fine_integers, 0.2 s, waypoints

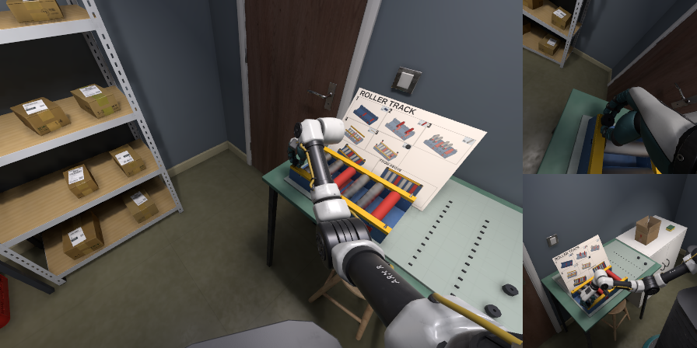R 648 -273 102, 0 0 -100, 97 25 0, 20, tips 15 29 124, 24 64 125, 6 65 125, -10 42 57, -22 42 52. Base. Camera 73 -20 653, 69 -14 -71, -20 -98 0
64816,-27337,10242,-19179,-24869,-40,2039,1479,2880,12413,2364,6371,12541,627,6468,12504,-1039,4213,5654,-2187,4183,5151,0,0,0

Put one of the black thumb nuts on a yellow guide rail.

64768,-27311,9754,-19188,-24829,-30,580,1596,4213,12009,2236,5600,12345,604,5749,12235,-1058,4232,5637,-2117,4102,5218,1,4,0
